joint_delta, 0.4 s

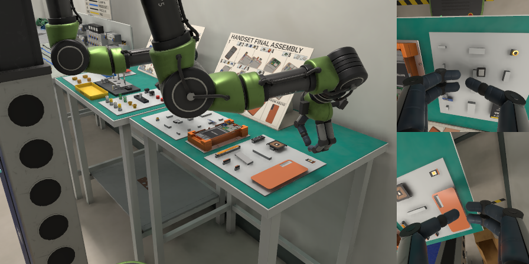R joints 26 7 92 41 -103 87, 483 -337 93, 0 0 -100, -26 -97 0, 10, tips 0 -14 129, 12 13 131, -12 13 131. L joints -17 -6 99 -31 -100 -81, 415 159 47, -1 -14 -99, 7 99 -14, 8, tips 0 13 128, 12 -12 130, -12 -12 129. Torso joints 735. Base. Camera -229 -817 527, 54 73 -43, 80 -60 -2

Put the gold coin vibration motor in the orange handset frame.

R500500499500501500499t500500500i500499500m500499500 L581445501427531519502t500501501i500499501m500500500 B500500500
